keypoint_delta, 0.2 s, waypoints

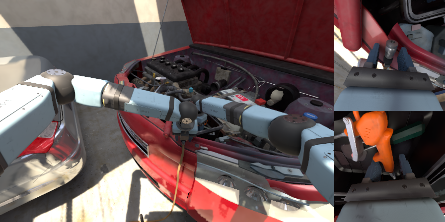R 171 542 589, 8 100 -3, 65 -8 -76, 46. L 74 450 432, 3 96 27, 100 0 -9, 46. Camera 570, 0 58 81, 100 0 0

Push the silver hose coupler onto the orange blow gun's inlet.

R500500500525497469474503530 L500500500460500503540500496
